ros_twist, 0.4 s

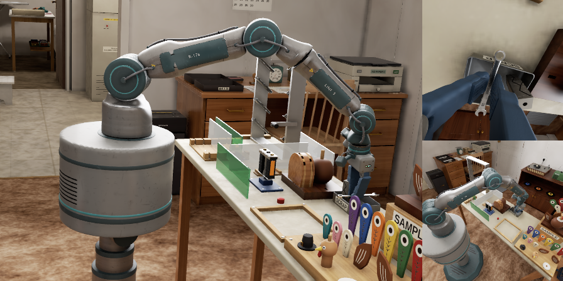R 570 -463 51, 13 5 -99, 39 91 10, 8. Base. Camera -861 -1468 658, 62 74 -26, 78 -63 7

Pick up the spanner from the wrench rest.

twist: {linear: {x: 0.002, y: 0.003, z: -0.027}, angular: {x: 0.00, y: 0.00, z: -0.04}}
gripper: {position: 0.000}
cmd_vel: {linear: {x: 0.000, y: 0.000}, angular: {z: 0.000}}
